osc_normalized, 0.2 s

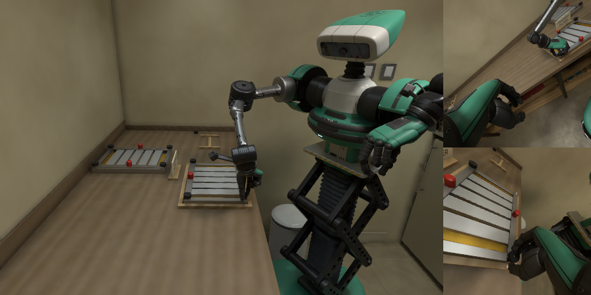R 421 -62 48, 0 1 -100, -75 -66 0, 24, tips 14 24 124, 24 63 126, 7 63 126, -10 40 65, -21 39 59. L 327 310 284, -1 0 -100, -88 48 1, 16, tips 15 -31 125, 23 -62 126, 7 -62 126, -10 -40 66, -21 -39 59. Base. Camera 944 625 573, -49 -79 -38, -86 52 3

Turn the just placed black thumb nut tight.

[-0.002, 0.003, 0.004, -0.003, 0.001, -0.632, 0.56, 0.002, 0.009, -0.003, 0.001, 0.006, -0.002, 0.000, -0.009, 0.000, 0.000, 0.000, 0.000, 0.000, 0.000, 0.000, 0.000, 0.000, 0.000, 0.000, 0.000, 0.000, 0.67, 0.000, 0.000, 0.000, 0.000, 0.000, 0.000, 0.000, 0.000, 0.000, 0.000, 0.000, 0.000, 0.000, 0.000, 0.000, 0.000, 0.000, 0.000]
